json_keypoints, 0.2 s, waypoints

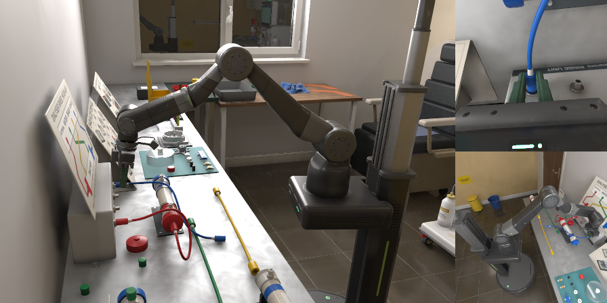R 757 22 92, 15 4 -99, -23 97 1, 16. Base. Camera 491 1222 663, -6 -93 -36, -100 6 3
{"arm": {"points": [738.3, 16.3, 210.8, 760.7, 3.9, 92.2, 752.5, 39.3, 92.5]}, "base": [0.0, 0.0, 0.000]}

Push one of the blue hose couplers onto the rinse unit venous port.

{"arm": {"points": [748.6, 18.9, 211.4, 773.1, 14.8, 93.6, 768.5, 34.4, 93.7]}, "base": [0.1, 0.0, 0.000]}
